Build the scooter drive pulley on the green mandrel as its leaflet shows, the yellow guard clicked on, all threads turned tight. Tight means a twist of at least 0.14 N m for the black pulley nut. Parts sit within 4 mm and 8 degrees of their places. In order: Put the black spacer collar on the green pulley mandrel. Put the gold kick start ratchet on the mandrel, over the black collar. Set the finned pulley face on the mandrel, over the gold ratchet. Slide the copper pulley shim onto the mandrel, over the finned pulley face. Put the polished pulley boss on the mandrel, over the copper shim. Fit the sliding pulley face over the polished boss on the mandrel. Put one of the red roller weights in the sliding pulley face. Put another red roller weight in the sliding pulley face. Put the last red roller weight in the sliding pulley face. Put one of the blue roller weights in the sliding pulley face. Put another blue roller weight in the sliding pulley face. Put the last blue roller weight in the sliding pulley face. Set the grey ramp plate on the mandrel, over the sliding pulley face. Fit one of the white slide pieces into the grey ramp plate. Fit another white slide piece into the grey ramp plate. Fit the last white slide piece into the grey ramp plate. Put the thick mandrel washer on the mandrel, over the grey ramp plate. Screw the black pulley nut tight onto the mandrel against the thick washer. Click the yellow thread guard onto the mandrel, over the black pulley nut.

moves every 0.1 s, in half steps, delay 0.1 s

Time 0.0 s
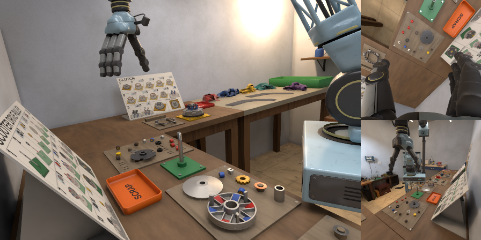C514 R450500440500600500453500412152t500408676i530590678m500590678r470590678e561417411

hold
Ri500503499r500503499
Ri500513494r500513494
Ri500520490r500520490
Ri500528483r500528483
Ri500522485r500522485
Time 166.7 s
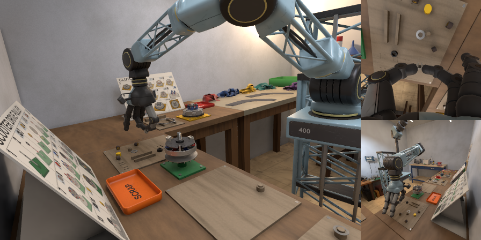C514 R457560451499600499425500566008t500481658i530601674m500512660r470602674e543461374

R559444397502462498500e597440449
R560452393502460498500e601444452
R562456390500460498500e602448458
R564462390500458498500e603452464
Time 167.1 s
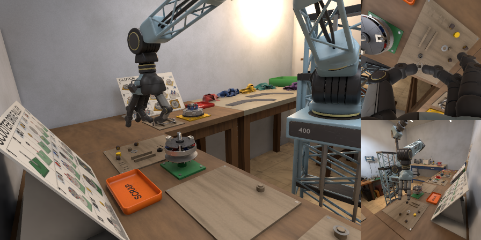C514 R469548429499600500409499542008t500481658i530595675m500512660r470602674e564448364

R564470390500458498500e603456470
R564482386500458498500e600462477
R562498390500460498500e590470480
R549528414500468498500e560472499
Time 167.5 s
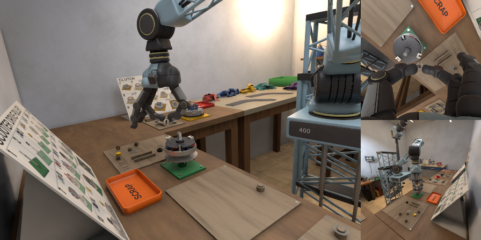C514 R483543406499600500401499513008t500481658i530595675m500512660r470602674e586440359

R534554442500478498500e527466529
R517558470498488498500e501470540
R507542489e489486525
R500522498e489498507
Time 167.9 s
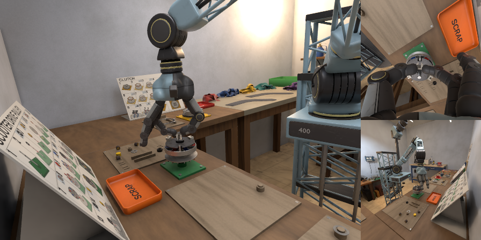C514 R489553395500600499400500499008t500481658i530595675m500512660r470602674e589435364

Re494502501
hold
hold
hold
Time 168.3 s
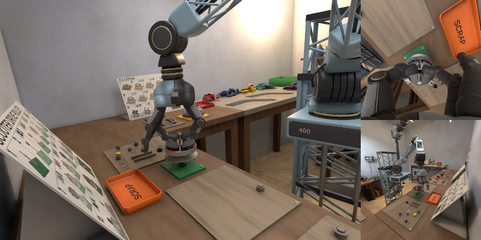C514 R489555395500600499400500499008t500481658i530595675m500512660r470602674e588435364

R498502502
hold
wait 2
R500502500
R500504500
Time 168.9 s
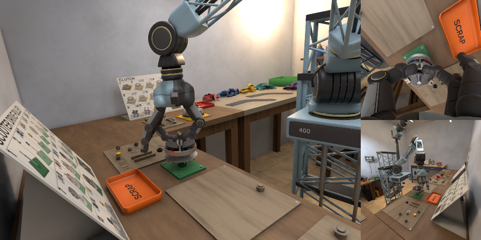C514 R489555395500600499400500499008t500481658i530595675m500512660r470602674e588435364

R500506500
R500506500
hold
R502502500
